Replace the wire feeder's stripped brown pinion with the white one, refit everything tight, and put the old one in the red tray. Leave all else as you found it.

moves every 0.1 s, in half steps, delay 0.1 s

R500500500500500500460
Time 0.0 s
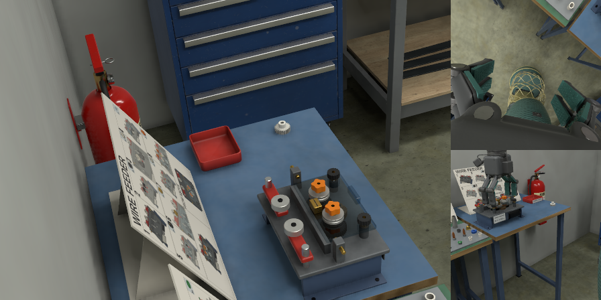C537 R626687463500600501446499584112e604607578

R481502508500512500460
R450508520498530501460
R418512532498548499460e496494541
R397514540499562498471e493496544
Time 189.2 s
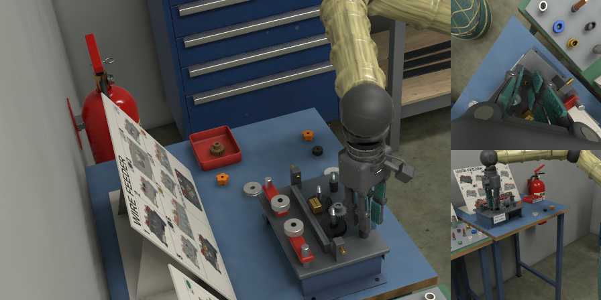C537 R540718480500600500418500442020e550661600

R500498500500608500500
R500498500499608498500e518468497
R501498502499608498500
R501498502499610498500e519466494
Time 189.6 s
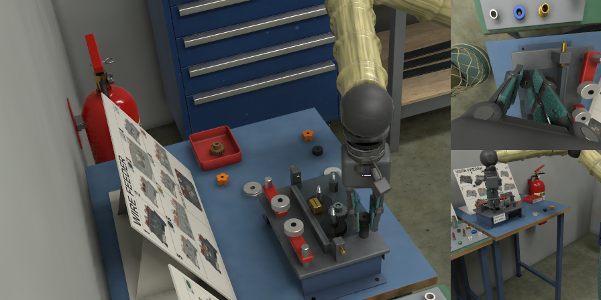C537 R539718480500600500402500518020e554654600

R502498499499610498500
R502498499499608498500e522464491
R502498499499610498500
R502498499499610498500e528462489
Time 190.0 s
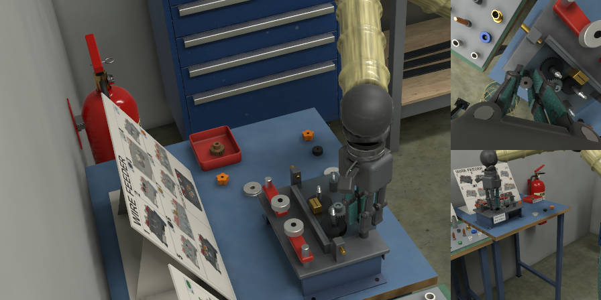C537 R539718480500600500446500584020e559645598

R502498499499612498500
R502498499499614498500e533460486
R502498499499614498500
R502498499499614498500e538456482
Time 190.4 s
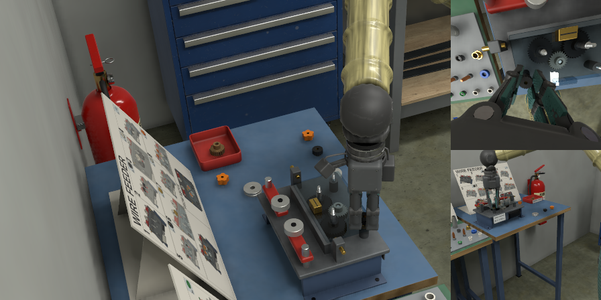C537 R539718480500600500526500596020e566636595

R502498499500612500500e540458479
R502498499500608500500
R502498499500570500500
R502498499500528500500
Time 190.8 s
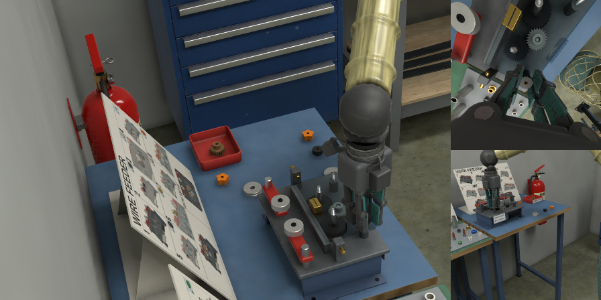C537 R539719480500600500589500545020e575627590

Re498500501
hold
hold
R502498499500452500511e479522513
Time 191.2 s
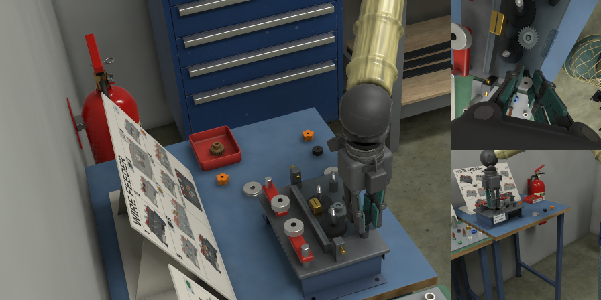C537 R539719480500600500594500533020e576625589

R502498499500404500500
R502498499500386500500e453546525
R502498499500384500500e451550524
R499500498500386500500e456550520
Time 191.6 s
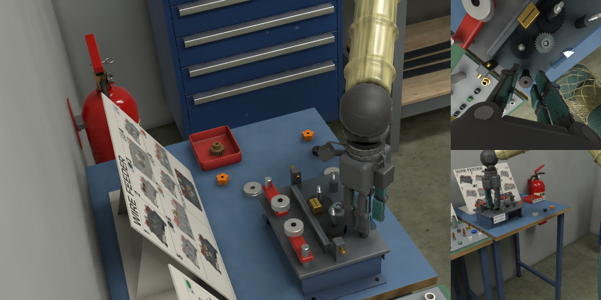C537 R540718480500600500562500578031e570632593

R498502501500386500500
R500500500500388500500e465546515
R502500499500390500500
R500502500500390500500e470544511
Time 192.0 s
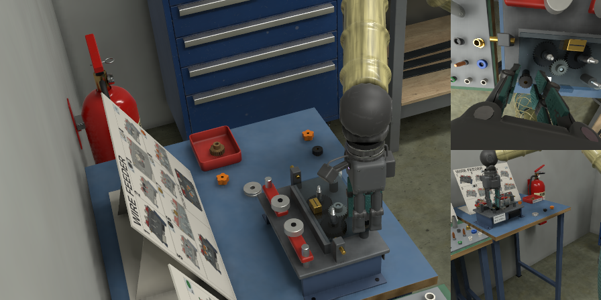C537 R539718480500600500482500598031e561642597

R502500499500390500500
R502500499501392502500e475540508
R500500500501392502500
R500502500500392500500e476540505
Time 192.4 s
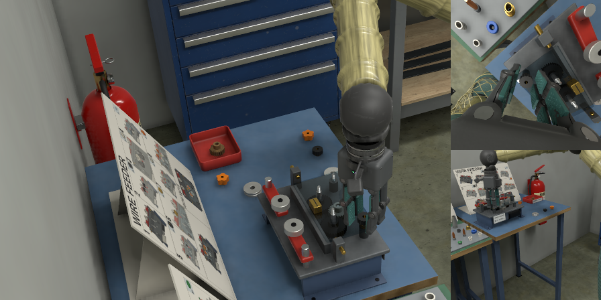C537 R540718480500600500416500554031e556650599

R502500499500390500500
R500500500500390500500e482534501
R502498499500394500500e482534501
R500502500500396500500
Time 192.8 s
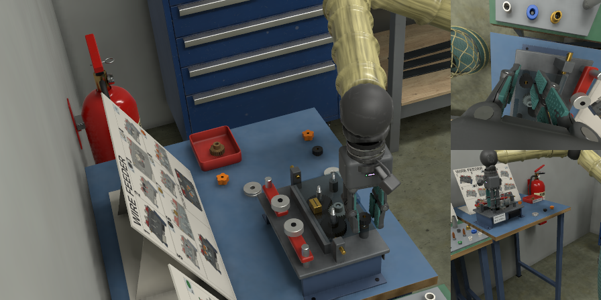C537 R540718480500600500403500475031e551658600

R500502500500396500500e485530500
R502500499500396500500
R502500499500396500500e487530500
R502498499500396500500
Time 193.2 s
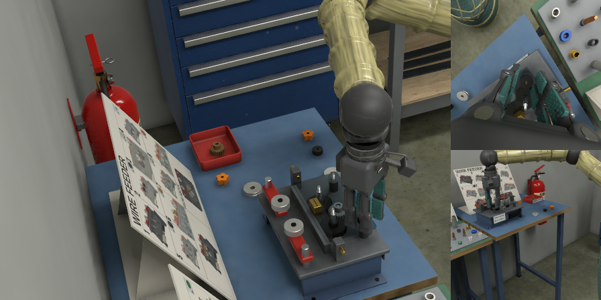C537 R540718480500600500449500414031e548664600

R500500500500396500500e489528499
R500500500500396500500e489528499
R499500498500396500500e489530499
R502500499500396500500
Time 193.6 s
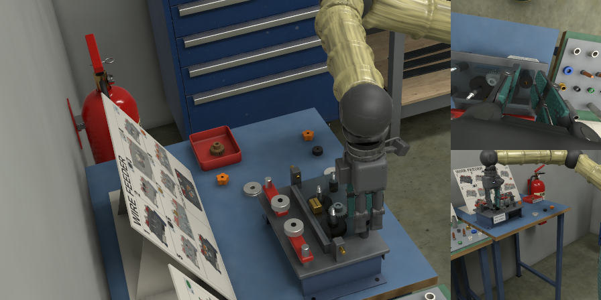C537 R540718480500600500524500403031e546670600

R502500499500396500500e491526499
R502500499500434500468
R499502498500516500500
R500500500500580500500e507478502
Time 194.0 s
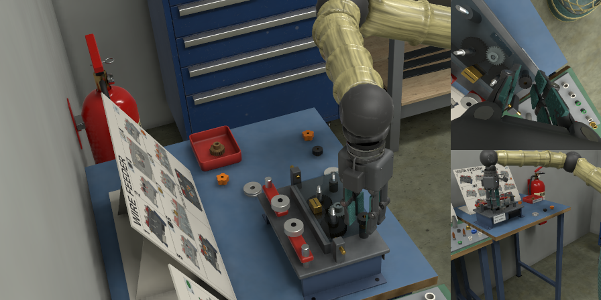C537 R540718480500600500579500439025e544675600

R500500500500604500500e507478504
R500500500500606500500e509476501
R500500500500606500500e509476501
R500500500500606500500
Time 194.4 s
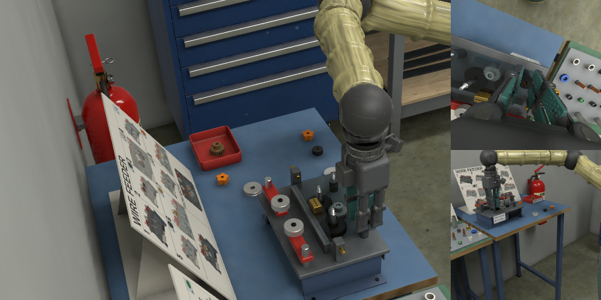C537 R540718480500600500524500403020e546671600

R500498500500604500500e511474501
R500498500502604499500
R500498500502604499500e512472498
R500498500502604499500
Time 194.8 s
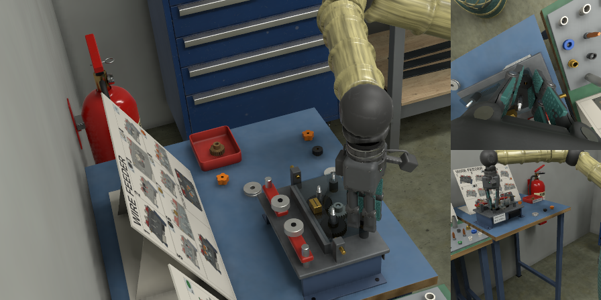C537 R540718480500600500448500415020e548665600

R501498502502604499500e514472498
R501498502502606499500
R501498502502608499500e518468497
R501498502502608499500
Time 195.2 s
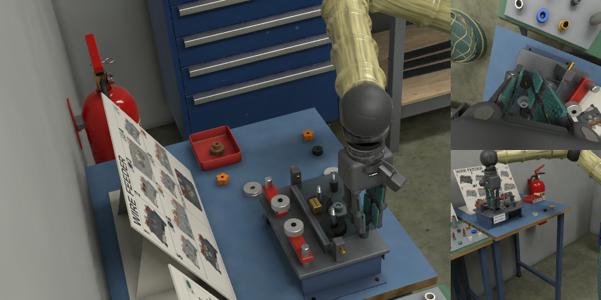C537 R539718480500600500403500476020e551658600

R501498502502610499500e520466496
R502498501502610499500
R502498501499608498500e521464494
R502498501499608498500
